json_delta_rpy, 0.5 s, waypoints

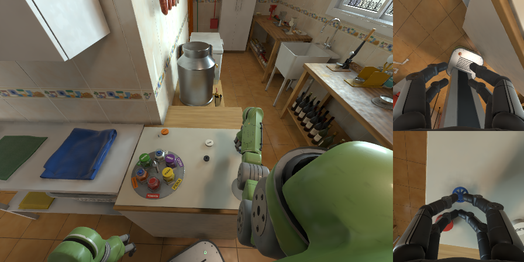R 455 -515 51, 0 -1 -100, 26 97 -1, 7, tips 19 -7 146, 18 16 146, -18 4 147, -18 -6 146. L 243 187 99, 0 0 -100, 36 -93 0, 40, tips 18 28 147, 18 -28 146, -18 -28 146, -18 28 147. Base. Camera 103 -38 769, 61 -30 -74, -45 -89 0

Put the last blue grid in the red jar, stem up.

{"right": {"position": {"x": 11.2, "y": 195.2, "z": 39.1}, "rotation": {"roll": 0.6, "pitch": 0.1, "yaw": 12.2}, "grip": 0.00, "thumb": {"thumb_x": 0.0, "thumb_y": 9.7, "thumb_z": -5.0}, "index": {"index_x": 0.0, "index_y": -15.6, "index_z": -6.3}, "middle": {"middle_x": 0.0, "middle_y": -17.2, "middle_z": -9.6}, "ring": {"ring_x": 0.0, "ring_y": 16.7, "ring_z": -8.6}}, "left": {"position": {"x": -0.1, "y": 0.9, "z": -0.1}, "rotation": {"roll": -0.1, "pitch": -0.1, "yaw": 0.0}, "grip": 0.31, "index": {"index_x": 0.0, "index_y": 0.4, "index_z": 0.2}, "middle": {"middle_x": 0.0, "middle_y": 0.4, "middle_z": 0.2}, "ring": {"ring_x": 0.0, "ring_y": 0.3, "ring_z": 0.1}}, "base": {"forward": -0.1, "left": -0.2, "turn_left": 0.0}}
